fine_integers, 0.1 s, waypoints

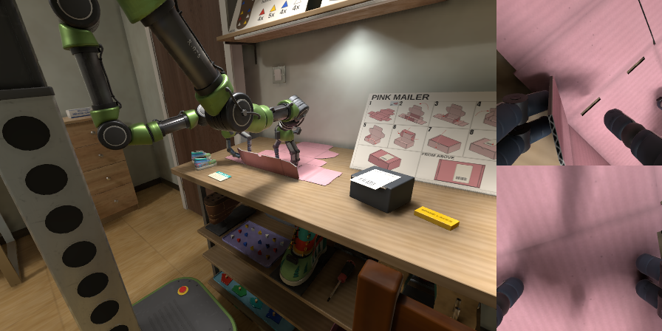R 637 -87 798, 0 -1 -100, -16 -99 1, 91, tips 0 -55 145, 12 53 146, -12 54 146. L 540 76 834, 31 -22 -92, 72 -58 38, 40, tips 0 29 145, 12 -29 146, -12 -28 146. Base. Camera -88 -705 1147, 60 72 -36, 74 -66 -9
63739,-8725,79827,31253,-2478,20,9104,0,-5465,14516,1151,5328,14598,-1152,5370,14605,53983,7573,83376,25112,12073,2623,4039,0,2899,14535,1151,-2925,14640,-1151,-2774,14644,0,0,0

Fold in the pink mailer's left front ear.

63544,-8885,78738,31252,-2548,92,8705,0,-5249,14528,1152,5042,14719,-1151,5084,14715,57266,6842,84018,25776,9752,2160,3923,0,2952,14492,1151,-2819,14629,-1152,-2806,14650,20,-27,6
